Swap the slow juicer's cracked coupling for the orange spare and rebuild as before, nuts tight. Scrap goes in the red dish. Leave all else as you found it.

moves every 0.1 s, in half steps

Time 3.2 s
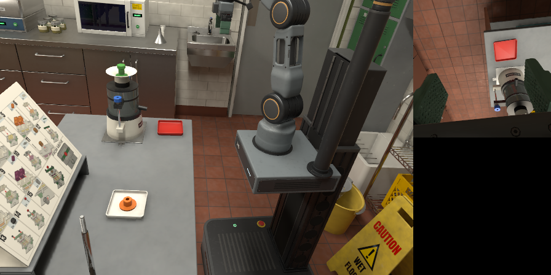C532 R523572576500600501515501401094e571538508

hold
B500500496
B500500487
B500500473
B500500459
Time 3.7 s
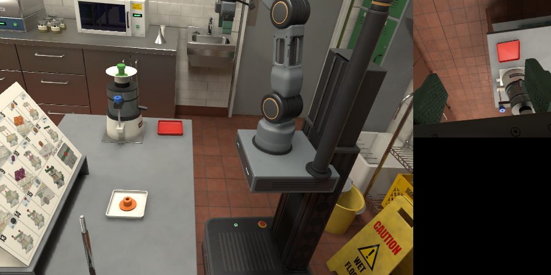C532 R527572579500600501510501400094e571538509

R501500501 B500500448
B500500438
R501500501 B500500430
B500500426
B500500423
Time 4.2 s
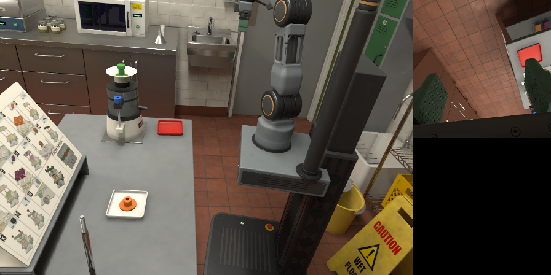C532 R549572594501600501486501401094e574538514

B500500422
B500500424
B500500428
B500500436
B500500444
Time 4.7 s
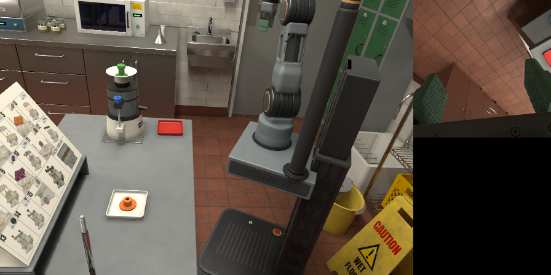C532 R575572602501600500460501408094e579538519

B500500456
B500500468
B500500481
R497500500 B502500492
B510500499
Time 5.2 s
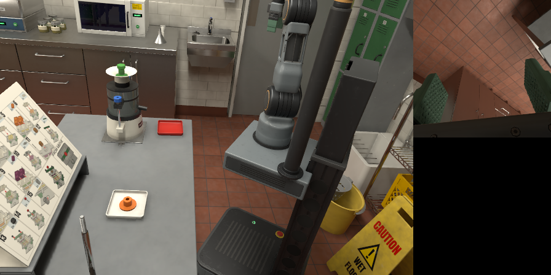C532 R584572603501600500453501412094e581538520

B520500501
B523500501
B515500501
B505500506
B502500517
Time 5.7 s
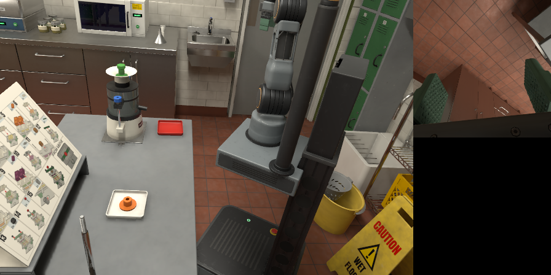C532 R576572607501600500454501411094e574538524

B504500533
R494500500 B508500547
R497500500 B510501559
B511501567
R497500500 B512501573
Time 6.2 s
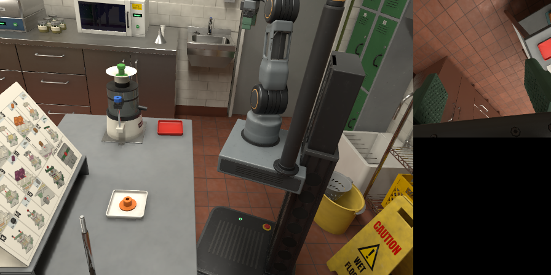C532 R551572604501600501472501404094e567538523

B513501575
B513501575
B512501573
B511501567
B510501558
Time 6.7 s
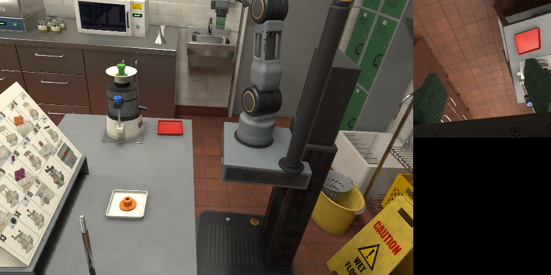C532 R521572594501600501496501400094e556538519

R501500501 B508501547
B505500533
B503500519
R503500500
R501500501
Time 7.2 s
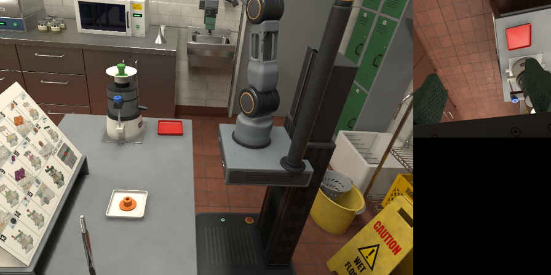C532 R509572588501600501507501400094e552538516

hold
hold
hold
R488504490500500500460
R471508478500500500460
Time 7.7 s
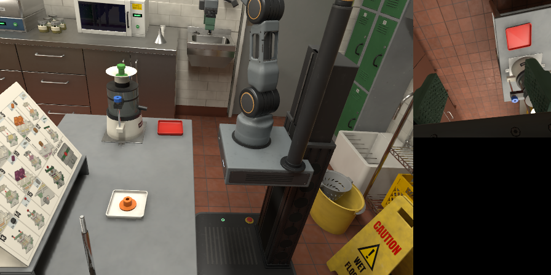C532 R509572588500600501507501400094e552538516

R446514460500500500460
R427518448
R416522439500500500461
R413522436
R412524434
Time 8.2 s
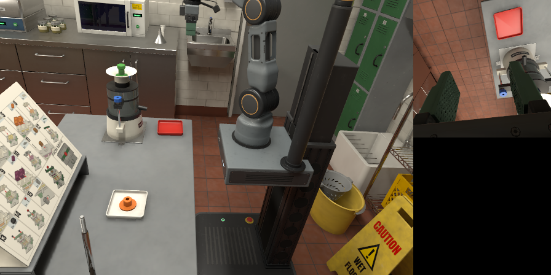C532 R488577572501600501507501400057e549538514

R412524434499500501500
R412524434
R412524434
R409524434
R411524436
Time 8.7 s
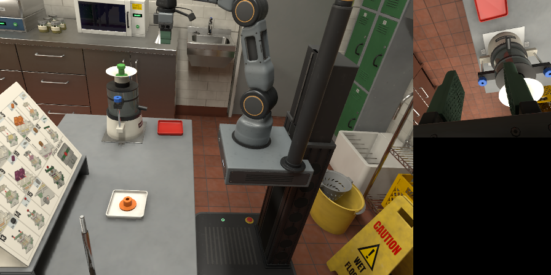C532 R464584555500600501507501400050e540540515

R412524434497498500500
R412524434
R412524437499500501500
R419522442
R440516455
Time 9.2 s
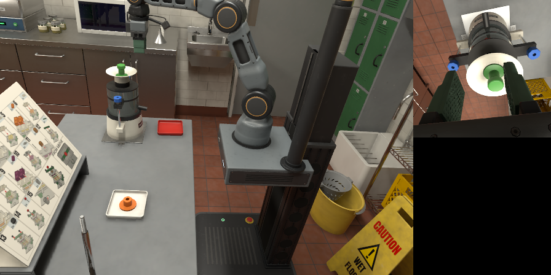C532 R442590539500600500507500400050e524546514

R460510472
R481504488
R493502495
hold
hold
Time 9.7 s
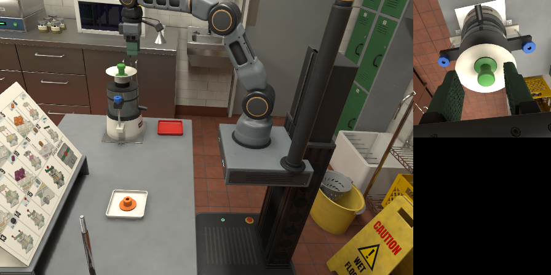C532 R439591536500600500507500400050e520548514

R493508501
R480518502
R463532499
R452544498
R452552498
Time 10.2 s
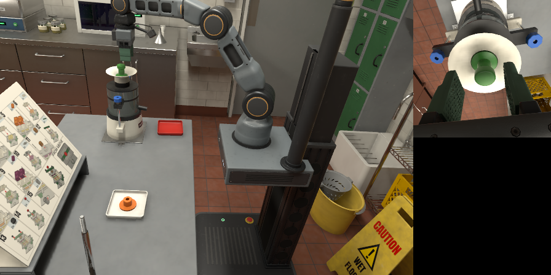C532 R432597536500600500507500400050e513552515

R459552500
R475550499
R490546498
R500538500
R501524501
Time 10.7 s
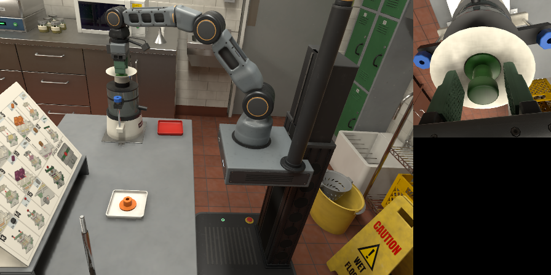C532 R426610536500600500507500400050e508557516

hold
R500504500
hold
R500500500500500500460
R500498500500500500460
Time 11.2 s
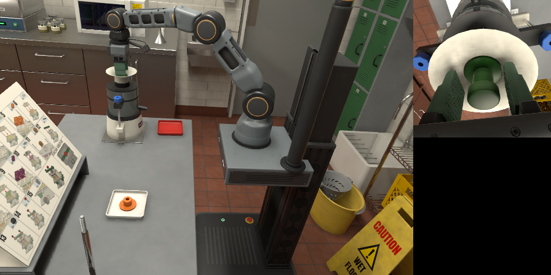C532 R426611536500600500507500400050e508557516

R500498500500500500460
R500500500500500500460
R500500500500500500463
hold
hold
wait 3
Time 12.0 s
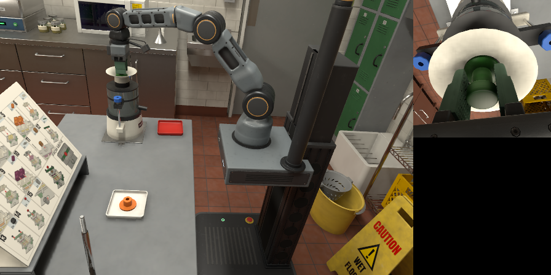C532 R426611536500600500507500400031e508557516

R500486500
R500472500
R500458500
R500452500
R499450501
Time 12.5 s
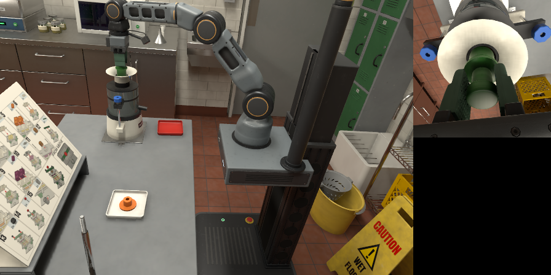C532 R426602536500600500507500400031e508557516

R500452500
R511456498
R527460491
R559468481
R585482474
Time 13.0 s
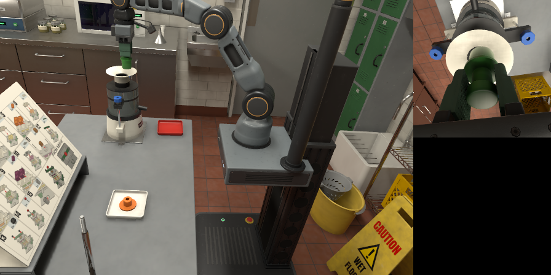C532 R432592534500600500507500400031e514552514

R597508470
R595534470
R585560474
R576574476
R566586480
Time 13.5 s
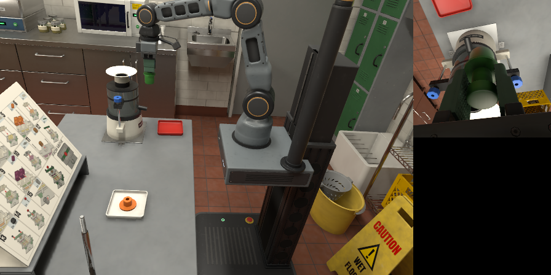C532 R457605526499600500507500400031e537540508

R557592482
R547596486
R540600487
R534602490
R530602491
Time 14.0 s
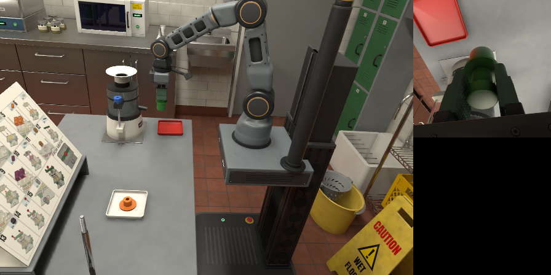C532 R468632523500600500508500400031e540539507

R526604493
R520606495
R513608496
R509602498
R507586499
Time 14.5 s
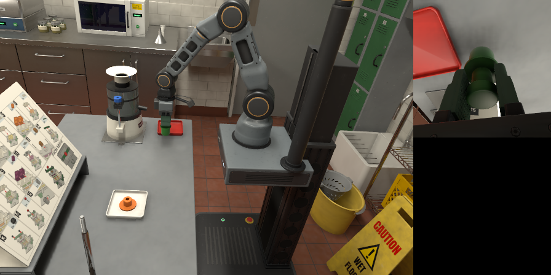C532 R472660521500600499508499400031e526544510

R504564499
R503540500
R500524500
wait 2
R500502500
R500502500500500500520
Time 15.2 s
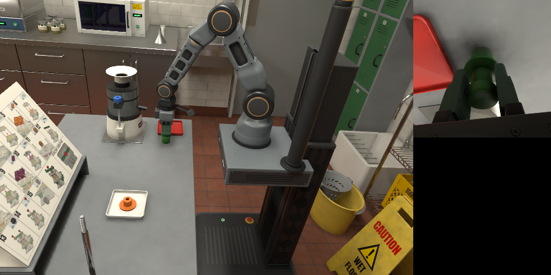C532 R472668521500600499508500400031e519548512

hold
hold
hold
hold
hold
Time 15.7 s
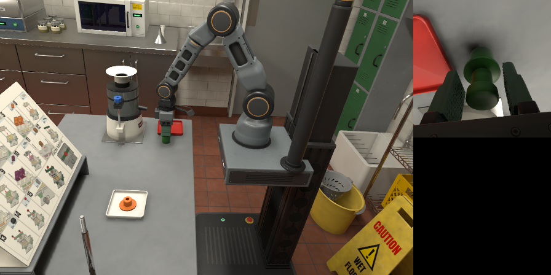C532 R472668521500600499508499400051e519548512

R500500500
hold
R500498500
R500484500
R500466500
R500450500503500500500
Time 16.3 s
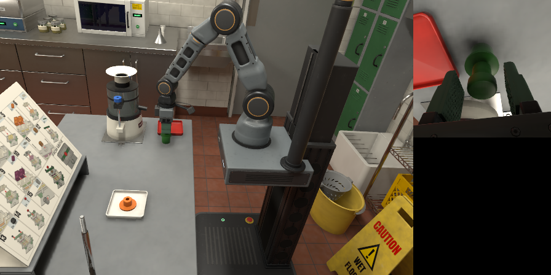C532 R472664521500600500508500400051e521547511

R497440500506500500500
R489436500514500501500
R482438501527500502476
R476444500535500503500
R473446500538500503500
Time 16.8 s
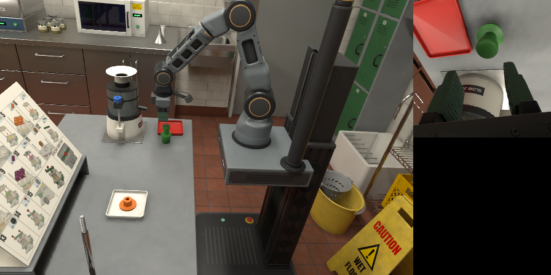C532 R468647521498598521507521403045e531542506

R470450500537500501500
R469452499537500501500
R467452500538500503500
R466452499538500503500
R465452497540500502500
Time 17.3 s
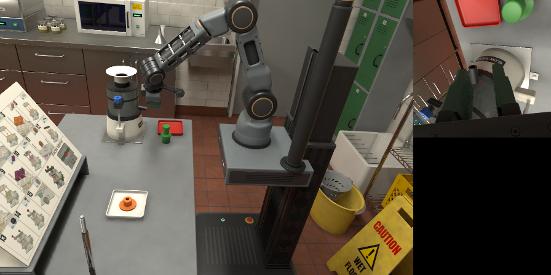C532 R460634521496585553506553415027e531542501

R463454496540500502500
R462454497538500503500
R461456496538500503500
R461456496538500503500
R456456494537498501500
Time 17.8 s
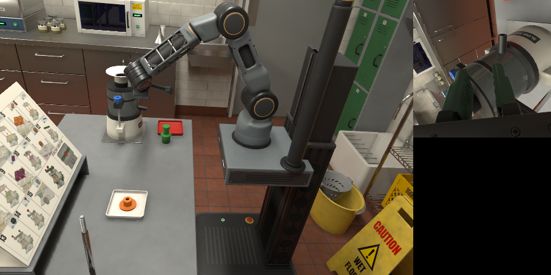C532 R450623520495564577504577436027e523546496

R448452491531498501500
R437448488524500502500
R424446483515500502500
R422450480
R436464483
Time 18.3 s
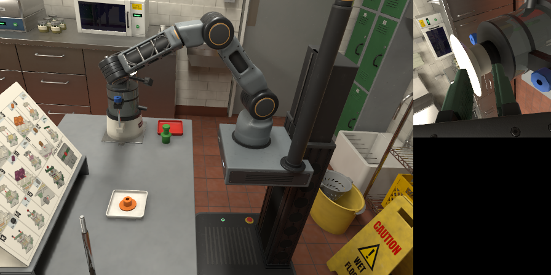C532 R432608516494548587503588452027e512553491

R457478488
R479490495
hold
hold
hold
R497506514
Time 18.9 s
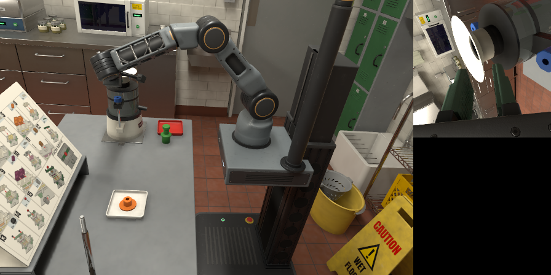C532 R428606515494548587504588452027e509556490

R496512528
R494520541
R495524545
R497520538
R499512525
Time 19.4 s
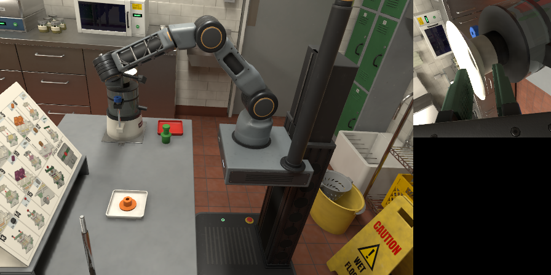C532 R426611523494548587504588452027e507557494

R500506511
hold
R500500500
R500500500500500500474
hold
R500500500
hold
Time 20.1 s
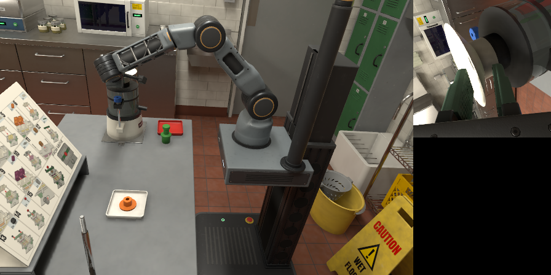C532 R426612526494548587504588452024e507557495

hold
hold
hold
hold
hold
hold
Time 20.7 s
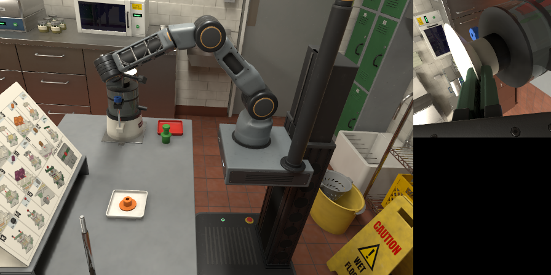C532 R426612526494548587504588452003e507557495

R500486500
R500472500
R501464499
R507464493
R524472475
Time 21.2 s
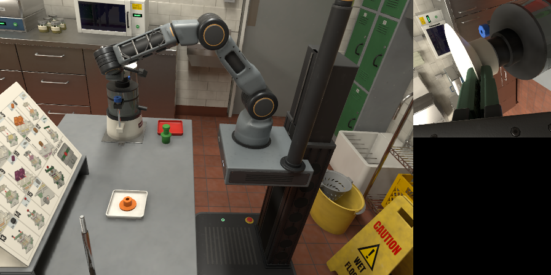C532 R427605525494548587504587452003e509555495

R543482455
R560502439
R569518431
R572532428
R571540426
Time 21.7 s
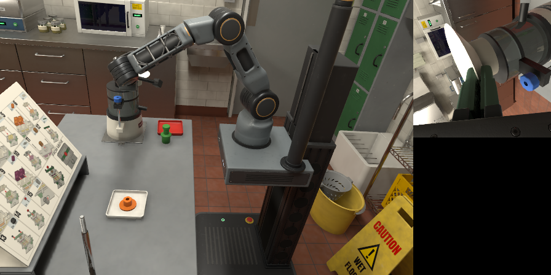C532 R444608507493548587504588452003e519549490

R568548429
R566556433
R563562436
R562566437
R559568440
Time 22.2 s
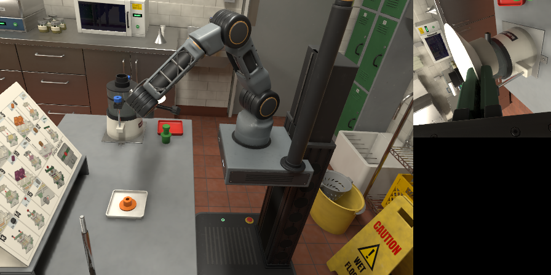C532 R461623490493548587504588452003e523549482

R557572444
R555576444
R553578446
R552580447
R550582451
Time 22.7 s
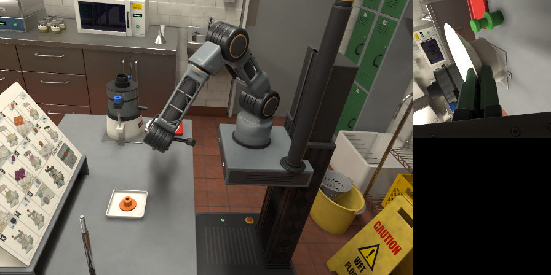C532 R475644475493548587504587452003e521556470

R546586455
R543588458
R537590460
R532586467500502500500
R521572481
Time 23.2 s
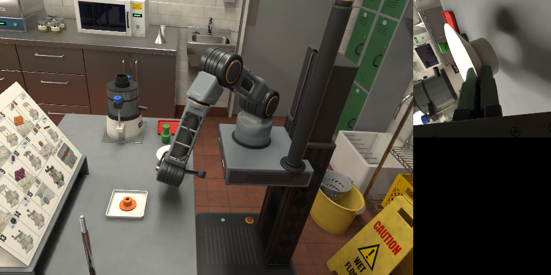C532 R485667465494548587503588452003e517570455

R510556491
R503536497
R500522500
hold
R499508501
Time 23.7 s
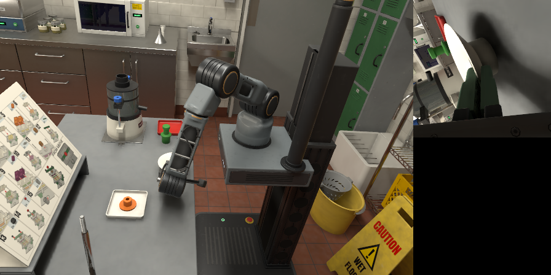C532 R485673464494547588503588453003e516576451

hold
hold
R499506501496498498519
R499502501496498498523
hold
R499502501497500500500
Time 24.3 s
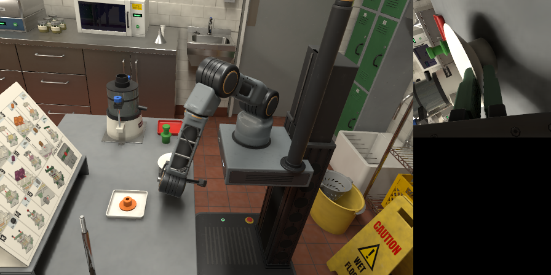C532 R485674464493548587504588452013e516576451

hold
hold
hold
R500498497
R502492487
R502486473
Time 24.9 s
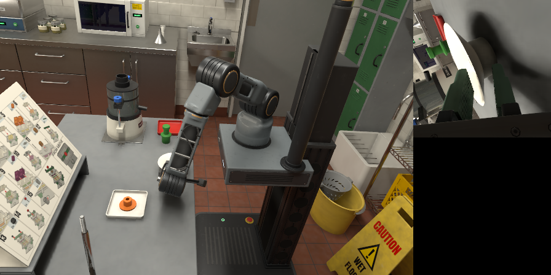C532 R485673463493549587504587452026e516575451

R504478461
R503474456500500500513
R494468473500502503500
R486464497497506508500
R475454517488516525500
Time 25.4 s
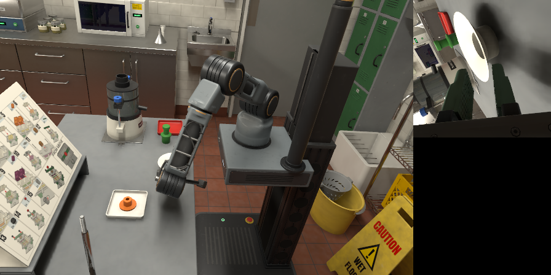C532 R484665456494549587501587451027e519573451

R466444528479528542500
R457438537471542557500
R453436541466552567500
R450434546462564571500
R447434549460570569500
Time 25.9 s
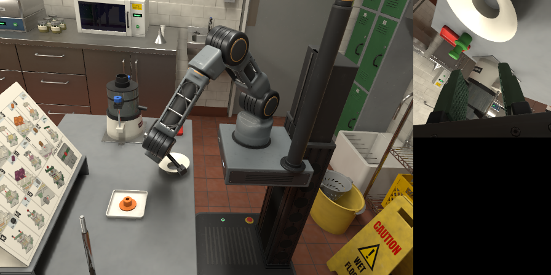C532 R473649465495569572439556443039e521556469

R444436552462576565500
R441438551462580562500
R440442553462584557500
R440446556464586550500
R438450557463590542500
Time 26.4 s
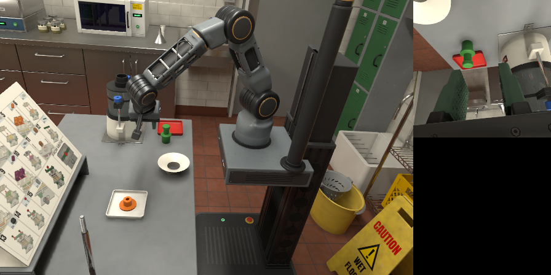C532 R460635478497587549400501492039e526546487

R437452558463592537500
R434456561463596531500
R432462562466596526500
R434468561467594517500
R434472561468590513500
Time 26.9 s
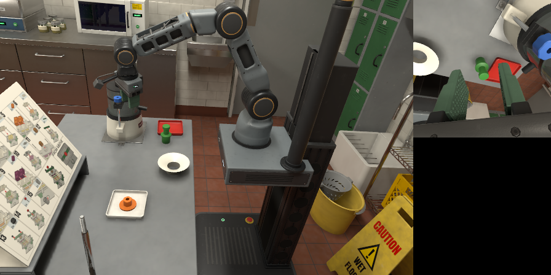C532 R441622496500599516440487579039e521547498

R438482560474576507500
R443488556480558502500
R456496544489534500500
R469500531496514501500
R484502515
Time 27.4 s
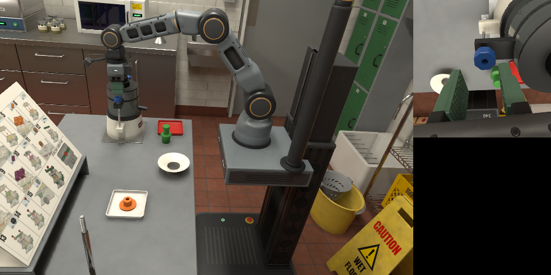C532 R429619509501600500481500598039e511553505

R494500505500500500500
hold
hold
R501514499
R499528499
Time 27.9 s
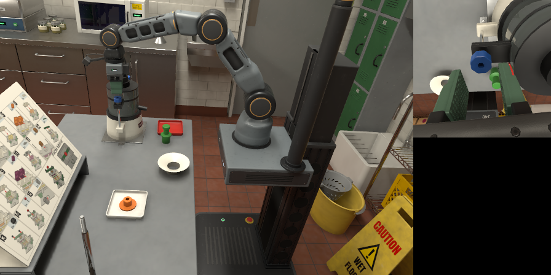C532 R428620510500600500481500598039e510554506

R499544499
R500548500
R500542500
R500528500
R500514500
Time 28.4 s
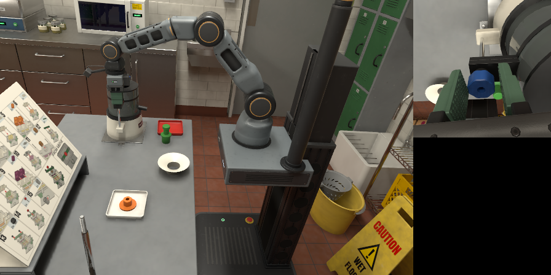C532 R427630510501600500481500598039e508556506

hold
hold
R500500500500500500461
hold
hold
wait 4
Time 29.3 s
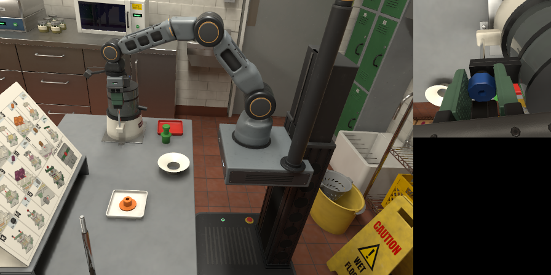C532 R427631509500600500481500598030e508556506

hold
hold
hold
R501500501500450500500
R501498501499400501500
R501498501499378501500
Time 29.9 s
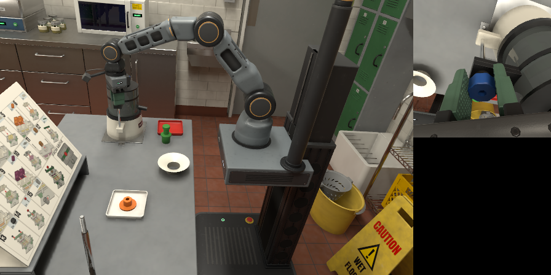C532 R427631509500600500449500586029e508556506

R501498501499376501500
R501498501499376501500
R501498501499376501500
R501498501499376501500
R501498501499376501500
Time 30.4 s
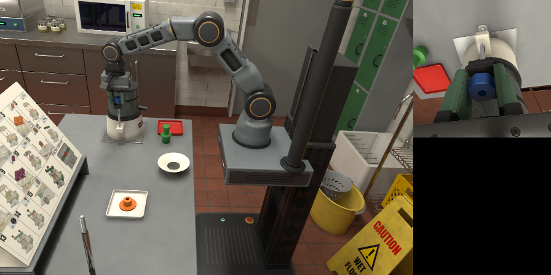C532 R427631509500600500400500491029e508556505

R501498501499376501500
R501498501499376501500
R500498500499376501500
R500498500499376501500
R500498500499376501500
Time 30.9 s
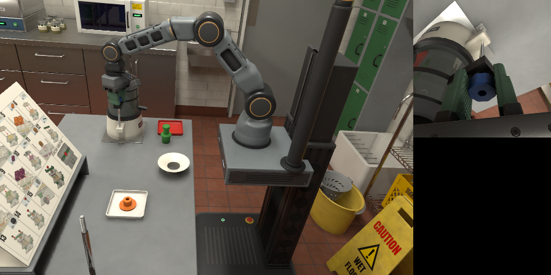C532 R427631509500600501476501403029e508556505

R500498500499376501500
R500498500497378500500
R500498500497378500500
R500498500497376500500
R500498500497376500500
